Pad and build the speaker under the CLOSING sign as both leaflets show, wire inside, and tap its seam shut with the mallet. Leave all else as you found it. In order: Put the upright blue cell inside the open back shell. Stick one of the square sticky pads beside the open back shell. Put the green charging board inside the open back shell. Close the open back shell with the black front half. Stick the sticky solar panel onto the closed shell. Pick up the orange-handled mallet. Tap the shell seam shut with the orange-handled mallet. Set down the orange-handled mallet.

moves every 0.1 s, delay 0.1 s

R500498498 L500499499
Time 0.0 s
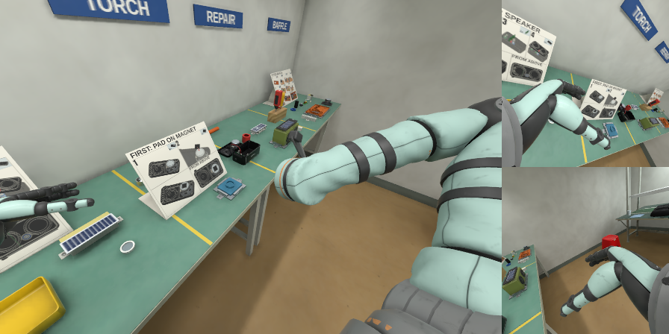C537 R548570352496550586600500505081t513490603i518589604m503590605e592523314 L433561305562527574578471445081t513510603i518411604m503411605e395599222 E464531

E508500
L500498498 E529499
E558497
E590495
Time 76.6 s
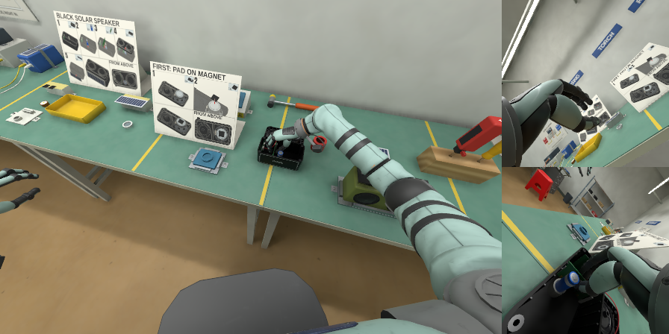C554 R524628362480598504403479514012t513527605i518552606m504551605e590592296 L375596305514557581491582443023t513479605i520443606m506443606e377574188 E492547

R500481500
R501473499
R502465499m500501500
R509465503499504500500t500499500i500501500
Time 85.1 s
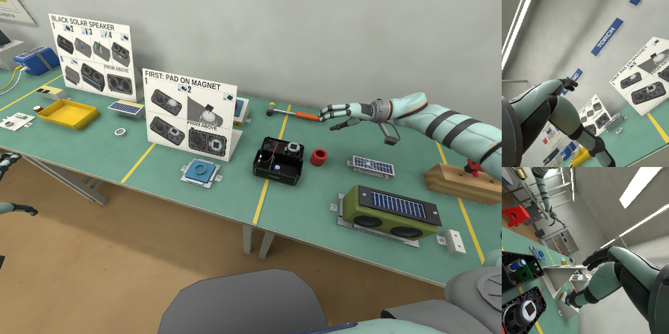C554 R558593358434572521425436485061t512503605i518576605m503576605e619560286 L375596306513557581490582443081t513531589i518390590m504390590e376574188 E492547

R486511506497492484500
R486511506498493484500
R486511505499494484500
R486511505498494483500
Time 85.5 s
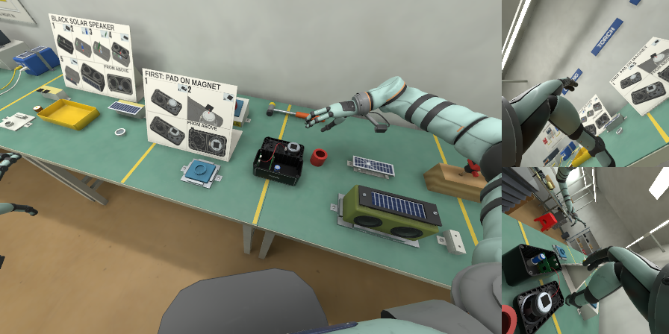C554 R552599361451586511414454476061t512503605i518576605m503576605e611558296 L375596305513557581490582443081t513531589i518390590m504390590e376574188 E492547

R486511505499495483500
R486512505500496483500
R487513504500497482500
R487514504500499482500
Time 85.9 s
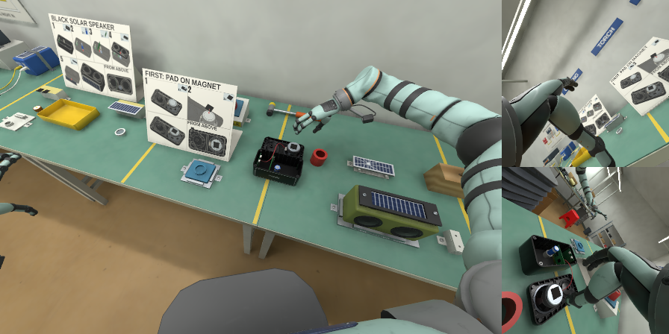C554 R547606364474596506408477470061t512503605i518576605m503576605e602555304 L375596305513557581490582443081t513531589i518390590m504390590e377574187 E492547

R489517503501500485500
R493521502501499489500
R497522501501499494500
R499521500
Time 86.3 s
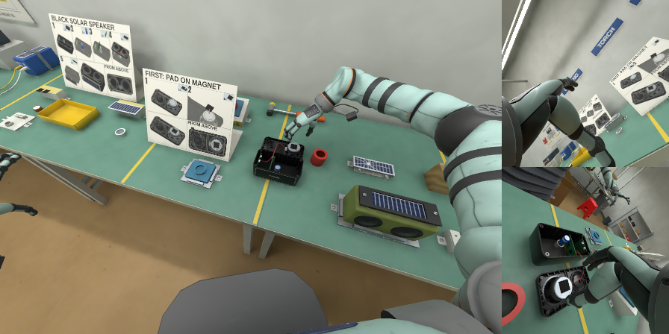C554 R543615366496600506405498468061t512503605i518576605m503576605e594555309 L375596305514557581491582443081t513531589i518390590m504390590e377574187 E492547

R500516499
R501509498
R501503498
R500500499
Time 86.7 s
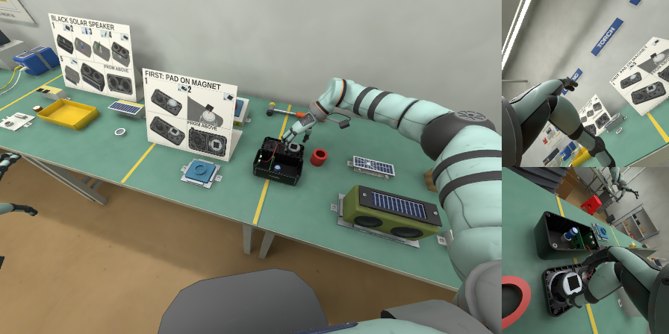C554 R542622366498600507405500468061t512503605i518576605m503576605e592558309 L375596305514557581490582443081t513531589i518390590m504390590e377574187 E492547

hold
R501499499
hold
hold
R502503500500501500500
